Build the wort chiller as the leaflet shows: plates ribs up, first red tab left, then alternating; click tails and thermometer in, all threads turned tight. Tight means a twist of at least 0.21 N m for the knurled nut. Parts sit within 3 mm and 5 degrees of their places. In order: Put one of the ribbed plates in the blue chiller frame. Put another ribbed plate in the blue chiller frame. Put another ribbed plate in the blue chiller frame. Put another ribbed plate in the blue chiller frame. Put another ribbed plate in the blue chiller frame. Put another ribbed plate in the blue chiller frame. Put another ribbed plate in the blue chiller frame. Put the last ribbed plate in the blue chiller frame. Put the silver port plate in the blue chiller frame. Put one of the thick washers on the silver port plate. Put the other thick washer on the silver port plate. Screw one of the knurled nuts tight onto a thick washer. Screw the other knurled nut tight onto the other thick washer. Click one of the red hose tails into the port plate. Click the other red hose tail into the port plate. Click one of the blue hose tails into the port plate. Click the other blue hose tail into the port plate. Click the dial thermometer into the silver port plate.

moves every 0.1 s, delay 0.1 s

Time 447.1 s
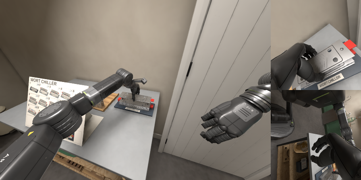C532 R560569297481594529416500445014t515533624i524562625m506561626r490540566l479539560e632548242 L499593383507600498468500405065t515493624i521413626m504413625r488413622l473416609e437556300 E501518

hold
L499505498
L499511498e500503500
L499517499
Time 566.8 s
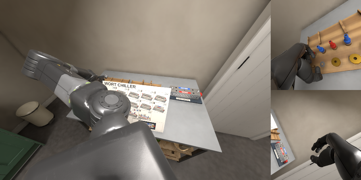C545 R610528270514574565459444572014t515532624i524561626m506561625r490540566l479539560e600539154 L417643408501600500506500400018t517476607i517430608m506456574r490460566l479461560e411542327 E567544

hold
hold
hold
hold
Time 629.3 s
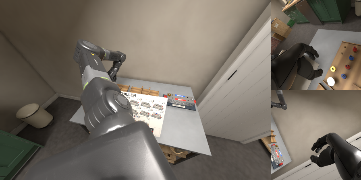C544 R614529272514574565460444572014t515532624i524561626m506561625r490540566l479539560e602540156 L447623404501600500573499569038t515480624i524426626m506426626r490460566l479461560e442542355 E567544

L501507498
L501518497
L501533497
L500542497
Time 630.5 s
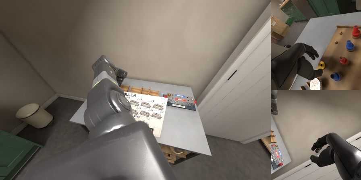C544 R614528272514574565459444572014t515532624i524561626m506561625r490540566l479539560e602540156 L447661402500600500572500569038t515480624i524426626m506426626r490460566l479461560e455562361 E567544

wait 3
L501499499
hold
L502499499
hold
hold
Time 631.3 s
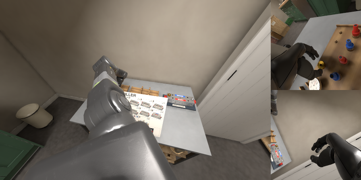C544 R614528272514574565460444572014t515532624i524561626m506562625r490540566l479539560e602540156 L448662402500600500572500569038t515480624i524426626m506426626r490460566l479461560e456563361 E567544

hold
L500506501
L500513502
L501515501
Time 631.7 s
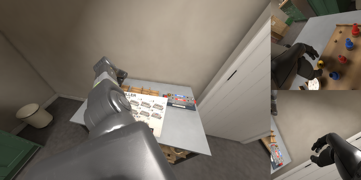C544 R614528272514574565459444572014t515532624i524561626m506561625r490540566l479539560e602540157 L448663402500600500573500569038t515480624i524426626m506426626r490460566l479461560e457564361 E567544

L500511500
L500505499
hold
hold
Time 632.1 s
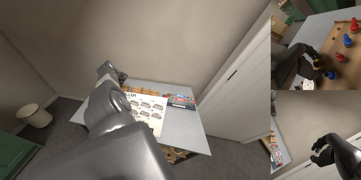C544 R614528272514574565459444572014t515532624i524561626m506561625r490540566l479539560e602540156 L448668403500600500572500569038t515480624i524426626m506426626r490460566l479461560e460569361 E567544

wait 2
Lt500495500i500506500m500506500
hold
Lt500495500i500506500m500506500
Lt500496500i500506500m500506500
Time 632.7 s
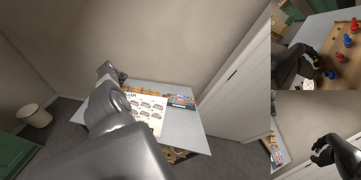C544 R614528272514574565460444572014t515532624i524561626m506561625r490540566l479539560e602540156 L448668403500600500573500569030t515476624i524431626m506431626r490460566l479461560e460569361 E567544

Lt500496500i500506500m500506500
Lt500501500i500501500m500503500
Lt500493498i499504498m500503498r500500499l500500499
Lt501485496i499506498m500505497r500500497l500500497
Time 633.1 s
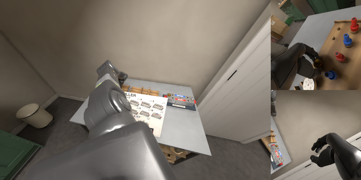C544 R614528272514574565459444572014t515532624i524561626m506561625r490540566l479539560e602540156 L448668403500600500572500569025t515475625i524435626m506436626r490460566l479461560e460569361 E567544

Lt501479494i499509497m500508496l501500497
Lt501481495r500500497
Li498510497m500509497r500500497l501499498
L500496499l500500498
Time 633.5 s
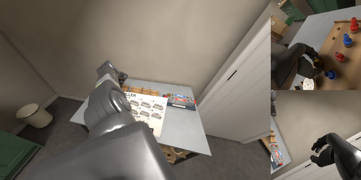C544 R614528272514574565459444572014t515532624i524561626m506561625r490540566l479539560e602540156 L448668403500600500573500569022t515472624i524435625m506436625r490460563l479461557e460569361 E567544

L500492499r500500497l500500498
L500488499r500500497l500500498
L500483499
L500478499r500499497l500499498
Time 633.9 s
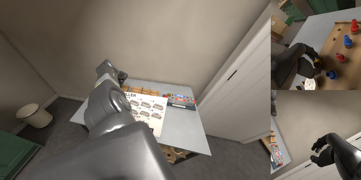C544 R614528272514574565459444572014t515532624i524561626m506561625r490540566l479539560e602540156 L448665403500600500572500569022t515473624i524435625m506436625r490460560l479461554e458567361 E567544

L506470499500504500500
L516463500500512500500
L531463501500524500500r500499499l500499499
L546471502500536500500
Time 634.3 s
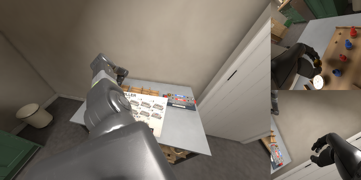C544 R614528272514574565459444572014t515532624i524561626m506562625r490540566l479539560e602540156 L451655403500600500577500564022t515473624i524435625m506436625r490459557l478460552e453558360 E567544

L556480503499544500500
L560483504500546501500r499499499
L560483504500546500500
L559482504500546500500
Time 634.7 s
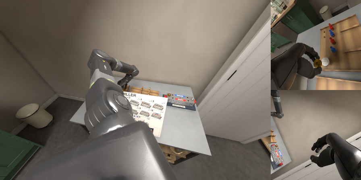C544 R614528272514574565460444572014t515532624i524561626m506562625r490540566l479539560e602540156 L471645404500600500599500513022t515473624i524435625m506436625r490458556l478459551e452554360 E567544

L557482504500546500500
L558482503501546500500
L558482503500546499500
L558482503500546499500
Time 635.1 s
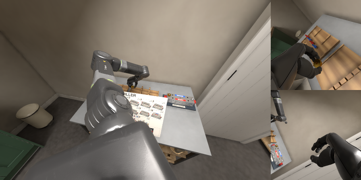C544 R614528272514574565460444572014t515532624i524561626m506562625r490540566l479539560e602540156 L494638406499600500587500451022t515473624i524435625m506436625r490458556l478459551e454555361 E567544

L558482503500546499500
L557482503500546500500
L555482503500544500500
L552483503500542499500
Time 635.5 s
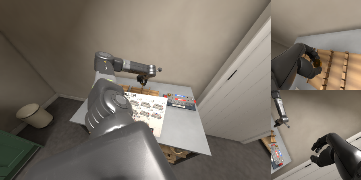C544 R614528272514574565460444572014t515532624i524561626m506562625r490540566l479539560e602540157 L517631408499600499540500408022t515473624i524435625m506436625r490458556l478459551e456557362 E567544

L543486502501534499500
L530490502501525499500e505500502
L518494500500515499500e505498502
L507496500
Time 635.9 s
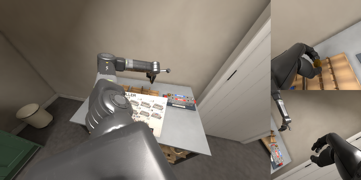C544 R614528272514574565460444572014t515532624i524561626m506561625r490540566l479539560e602540157 L535626410499600500491500400022t515473624i524435625m506436625r490458556l478459551e459558363 E567544

hold
hold
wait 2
L499499498
L498499498
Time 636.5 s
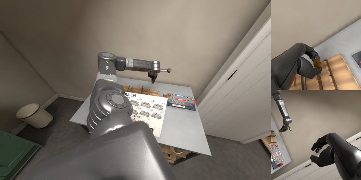C544 R614528272514574565460444572014t515532624i524561626m506561625r490540566l479539560e602540157 L537626410500600500486500401022t515473624i524435625m506436625r490458556l478459551e460558363 E567544

hold
hold
hold
B503499496
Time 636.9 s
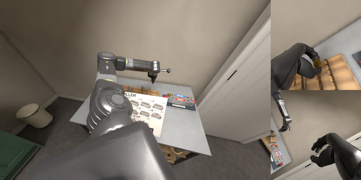C544 R614528272514574565460444572014t515532624i524561626m506562625r490540566l479539560e602540157 L537626410500600500486500401022t515473624i524435625m506436625r490458556l478459551e459557363 E567544

B511494483
R501499498 B523487465
B534480448
B541475437
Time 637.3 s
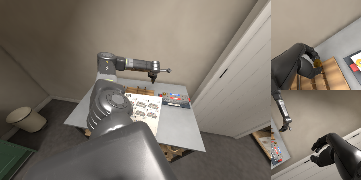C544 R614527271515574565459444572014t515532624i524561626m506562625r490540566l479539560e604540158 L538626409501600500486500401022t515473624i524435625m506436625r490458556l478459551e458557361 E567544

B544472432
B544473433
B539476440
B529483454
